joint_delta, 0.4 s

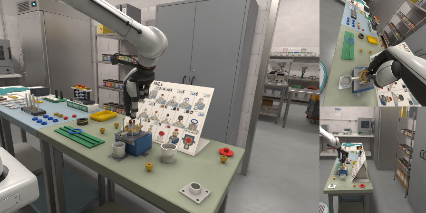R joints 34 11 105 15 85 -132, 521 -146 164, 0 1 -100, 52 85 1, 12, tips 21 49 176, 34 81 178, 9 82 177, -14 61 79, -31 60 73. Torso joints 514. Base. Camera 3 -631 371, 80 55 -25, 57 -82 5

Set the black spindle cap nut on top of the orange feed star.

R499505506507488497488t501510497i499496499m500496498r500500500l501500500 B500500500
